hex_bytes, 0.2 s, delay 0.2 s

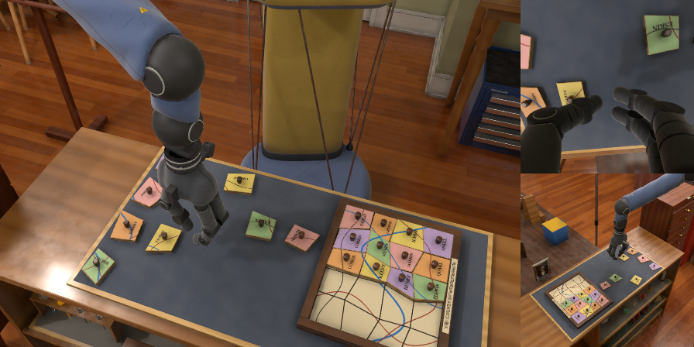R -124 766 564, 0 100 0, 87 0 -49, 13, tips 0 -18 176, 15 17 178, -15 17 178. Base. Camera 1646, 0 74 68, 100 0 0

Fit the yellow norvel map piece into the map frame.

7B47138508128037DAE96800800800800800800800800800800800800
